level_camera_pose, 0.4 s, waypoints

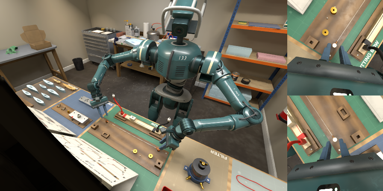R -264 669 630, 28 88 -38, -80 -1 -60, 27. L 111 667 404, -47 88 7, 15 -1 99, 27. Base. Camera 740, 1 62 79, 100 -1 0
R434667408528588462420499440027 L528667351453588507515499599027 B500500500

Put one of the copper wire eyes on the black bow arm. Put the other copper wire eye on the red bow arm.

R437676404 L524676352
